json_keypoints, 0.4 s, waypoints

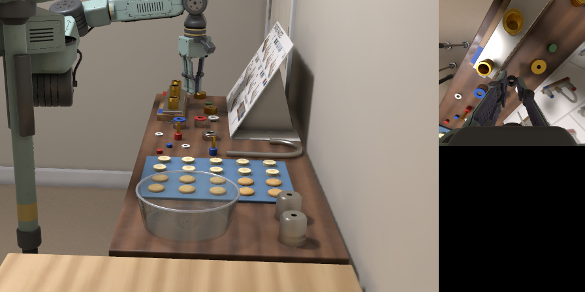R 711 87 95, 1 0 -100, 100 0 1, 18. Base. Camera -377 -1419 558, 59 74 -33, 79 -61 5
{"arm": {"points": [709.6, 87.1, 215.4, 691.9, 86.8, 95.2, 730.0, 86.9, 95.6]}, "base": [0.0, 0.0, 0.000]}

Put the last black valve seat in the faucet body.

{"arm": {"points": [647.7, 121.2, 228.9, 633.7, 112.3, 108.9, 661.4, 131.1, 108.9]}}
